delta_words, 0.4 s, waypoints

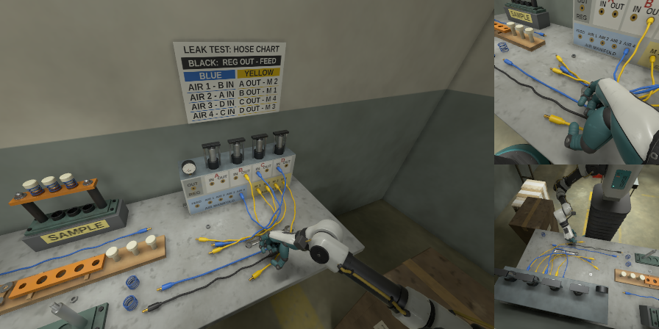R 69 601 320, -44 84 -31, -58 0 81, 18, tips 17 24 106, 17 71 108, 6 43 74, -10 40 66, -21 39 60. Base. Head -22 33. Camera 1500, 0 56 83, 100 0 0

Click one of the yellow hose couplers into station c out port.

R left 20 down 38 near 20 tipaway 5 cw 1 tipright 6 open 1t500500500i500500500m500500500r500500500l501500499 B500500500
